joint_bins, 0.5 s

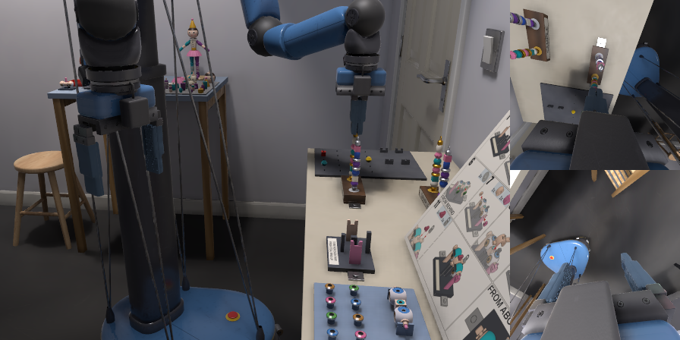R joints 34 1 113 0 -114 -34, 372 -410 167, 0 0 -100, 0 -100 0, 94. L joints -17 13 93 0 -107 -43, 494 90 144, 0 0 -100, -86 -51 0, 0. Torso joints 842. Base. Camera 887 -777 403, -57 74 -36, 80 61 -1

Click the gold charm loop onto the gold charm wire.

128 128 128 128 128 128 255 128 128 132 128 124 128 1 128 128 128 128
